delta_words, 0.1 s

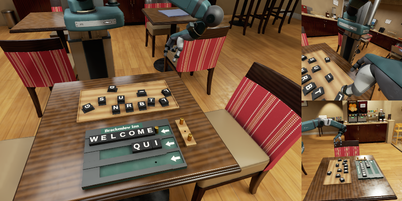R 93 356 776, -35 91 -22, -53 0 85, 32, tips 15 14 125, 15 79 126, 6 44 74. Camera 1328, 1 62 78, 100 -1 0

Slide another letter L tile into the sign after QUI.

R down 23 tipaway 0 close 1t500500500m500500500
